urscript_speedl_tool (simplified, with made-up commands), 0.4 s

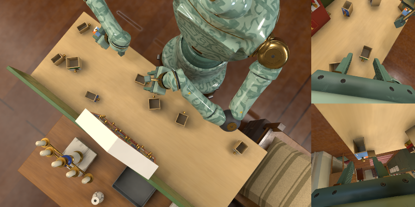R -264 1253 456, -56 71 43, -62 0 -79, 52. L -36 1209 218, -54 83 13, 24 1 97, 58. Base. Camera 1335, 0 100 10, 100 0 0

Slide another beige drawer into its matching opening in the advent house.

right: speedl(in_tool([0.001, 0.000, -0.001, 0.00, -0.01, 0.00]), a=5)
right: rq_move(134)
left: speedl(in_tool([-0.042, 0.020, 0.094, -0.15, 0.00, 0.25]), a=5)
left: rq_move(119)
set_base([0.000, 0.000, 0.000])
